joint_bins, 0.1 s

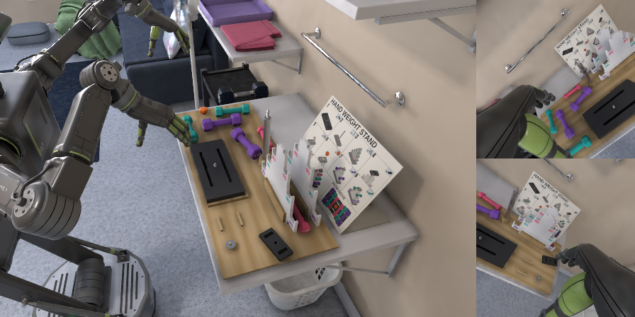R joints 108 50 -71 114 -100 99 -118, 454 -188 397, 0 0 -100, 100 0 0, 96, tips 15 -12 123, 21 106 124, 4 106 125, -13 107 122, -28 104 102. L joints 118 45 -78 97 84 -97 51, 495 200 459, 0 0 -100, -100 0 0, 96, tips 15 12 123, 21 -106 124, 4 -106 125, -13 -107 122, -28 -104 102. Torso joints 455. Base. Camera 510 -923 953, 14 74 -66, 98 -19 -1

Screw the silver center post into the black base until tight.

127 128 128 127 128 127 127 255 128 128 128 128 128 128 128 128 128 128 128 128 128 128 128 128 127 128 126 128 128 128 255 128 128 128 128 128 128 128 128 128 128 128 128 128 128 128 128 133 122 129
